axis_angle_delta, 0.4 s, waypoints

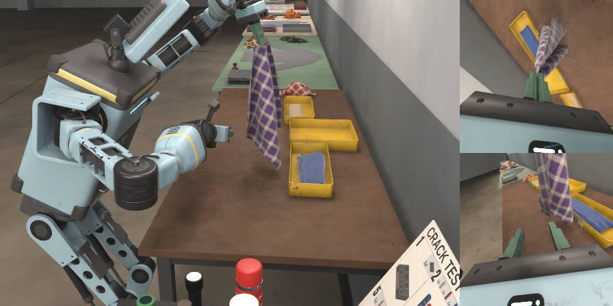R 424 12 206, 23 92 -31, 97 -24 -1, 50. L 534 185 464, 34 0 -94, -65 72 -24, 2. Base. Camera 633 -1402 701, -12 92 -37, 99 12 -1

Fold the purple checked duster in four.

right position: 0.0 1.6 0.3; rotation: -0.08 0.22 0.97 0.3
left position: 0.5 0.9 0.0; rotation: 0.34 -0.01 -0.94 15.3; gripper: 0.0
base: 0.0 0.0 0.0
